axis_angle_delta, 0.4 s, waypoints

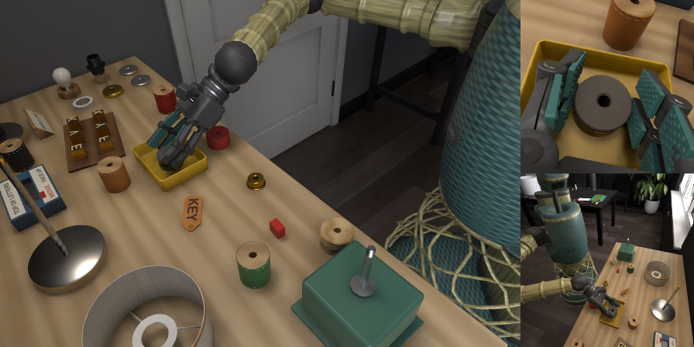R 792 79 44, 62 51 -59, 63 -78 -1, 51. Camera 495 660 547, 12 -71 -69, -99 -12 -6

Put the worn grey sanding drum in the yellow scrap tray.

position: 0.0 0.1 -0.1; rotation: -0.24 0.97 -0.05 0.1; gripper: 6.1
